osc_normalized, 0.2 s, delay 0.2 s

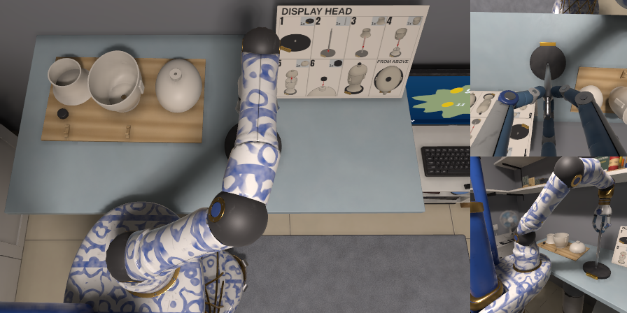R 426 -253 289, -1 -1 -100, 48 88 -1, 10, tips 0 -15 145, 11 6 146, -10 6 145. Base. Camera -27 -206 1213, 33 0 -94, 1 -100 0

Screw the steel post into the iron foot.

[-0.003, 0.003, 0.000, 0.011, 0.003, 0.656, 1.00, 0.000, 0.000, 0.000, 0.000, 0.000, 0.000, 0.000, 0.000, 0.000, 0.000, 0.000, 0.000]
